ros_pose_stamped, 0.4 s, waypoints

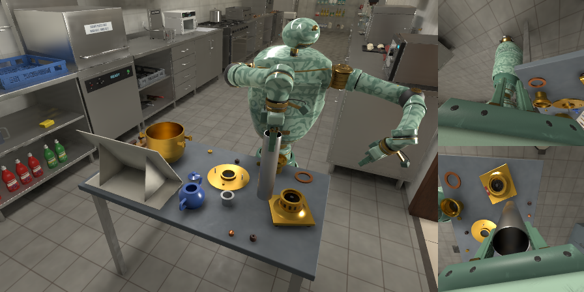R 644 -141 350, 1 -1 -100, 100 -9 1, 57. L 433 299 147, -43 -27 -86, 54 -84 -1, 21. Base. Camera 1390 -265 788, -85 -6 -52, -7 100 0
right_pose: {position: {x: 0.6440, y: -0.1414, z: 0.3505}, orientation: {x: 0.738, y: 0.675, z: 0.000, w: 0.004}}
right_gripper: {position: 0.0567}
left_pose: {position: {x: 0.4334, y: 0.2990, z: 0.1466}, orientation: {x: 0.926, y: 0.272, z: -0.252, w: 0.070}}
left_gripper: {position: 0.0208}
base: {forward: 0.0000, left: 0.0000, turn_left: 0.000}

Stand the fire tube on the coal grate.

right_pose: {position: {x: 0.5493, y: -0.0231, z: 0.3508}, orientation: {x: 0.691, y: 0.723, z: 0.003, w: 0.003}}
right_gripper: {position: 0.0465}
left_pose: {position: {x: 0.4329, y: 0.2988, z: 0.1470}, orientation: {x: 0.926, y: 0.272, z: -0.252, w: 0.070}}
base: {forward: 0.0001, left: 0.0002, turn_left: 0.000}
